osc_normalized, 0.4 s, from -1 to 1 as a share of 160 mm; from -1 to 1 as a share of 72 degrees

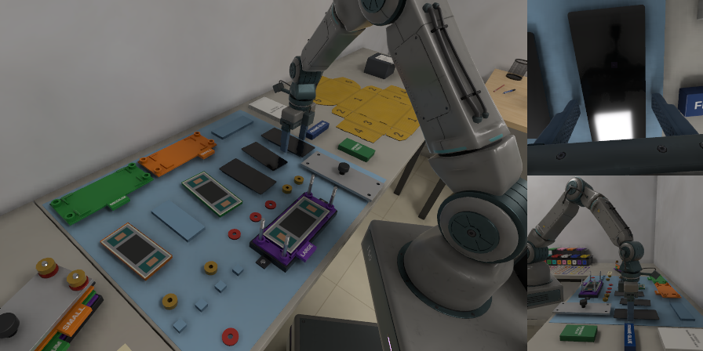R 335 -458 20, 0 0 -100, -58 -82 0, 87. Base. Camera 412 360 543, 0 -77 -63, -99 -7 9

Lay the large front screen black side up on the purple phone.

[0.000, 0.000, -0.003, 0.000, 0.000, 0.000, -0.25, 0.000, 0.000, 0.000]
